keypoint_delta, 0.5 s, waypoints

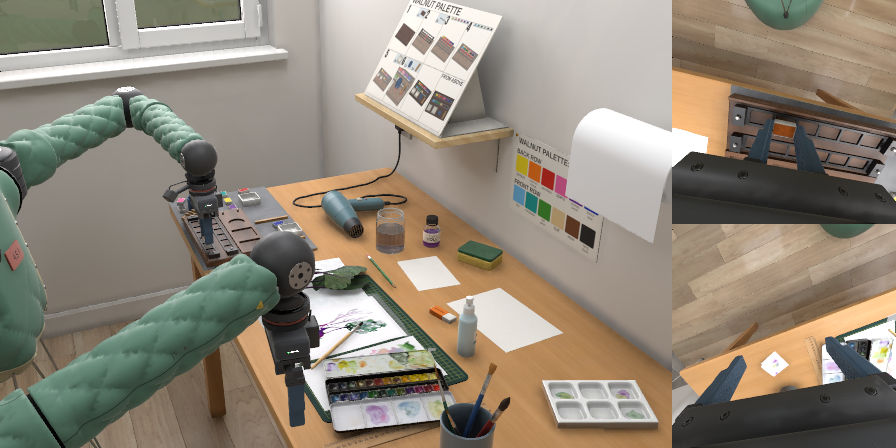R -80 667 847, 0 100 0, -24 0 97, 110. L -338 802 1635, 0 100 0, -39 0 92, 29. Base. Camera 857, -1 43 90, 100 2 0

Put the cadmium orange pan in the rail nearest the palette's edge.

R500500500 L499507500511500474489500528 B500500500
